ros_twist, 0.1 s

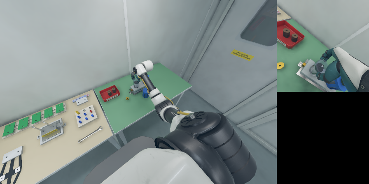R 571 -370 133, 0 3 -100, 100 6 0, 45, tips 15 17 124, 24 76 125, 6 78 125, -10 43 56, -22 41 51. Base. Head -34 50. Camera 56 -48 701, 53 -36 -77, -56 -83 0

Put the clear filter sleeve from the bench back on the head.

twist: {linear: {x: 0.001, y: -0.002, z: -0.024}, angular: {x: 0.00, y: 0.00, z: 0.00}}
gripper: {position: 0.030}
thumb: {thumb_x: 0.000, thumb_y: 0.000, thumb_z: 0.000}
index: {index_x: 0.000, index_y: 0.000, index_z: 0.000}
middle: {middle_x: 0.000, middle_y: 0.000, middle_z: 0.000}
ring: {ring_x: 0.000, ring_y: 0.000, ring_z: 0.000}
little: {little_x: 0.000, little_y: 0.000, little_z: 0.000}
cmd_vel: {linear: {x: 0.000, y: 0.000}, angular: {z: 0.00}}
head: {pan: 0.00, tilt: 0.00}
